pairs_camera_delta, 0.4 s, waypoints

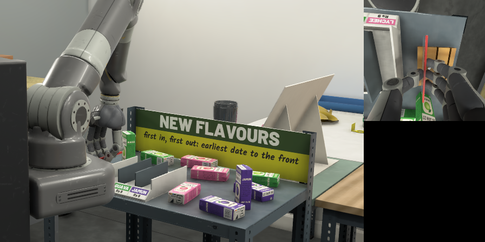R -245 113 1926, -11 96 25, -83 -23 50, 0, tips 0 -12 175, 30 10 178, 0 10 178, -30 10 177. Base. Camera 560, 3 -98 -20

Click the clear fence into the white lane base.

position x=+0 y=-11 z=-2 rotation rx=+0.0 ry=-0.1 rz=+0.0 thumb thumb_x=+0 thumb_y=+22 thumb_z=-11 index index_x=+0 index_y=-13 index_z=-5 middle middle_x=+0 middle_y=-11 middle_z=-4 ring ring_x=+0 ring_y=-10 ring_z=-4 | base forward=+0 left=+0 turn_left=+0.0
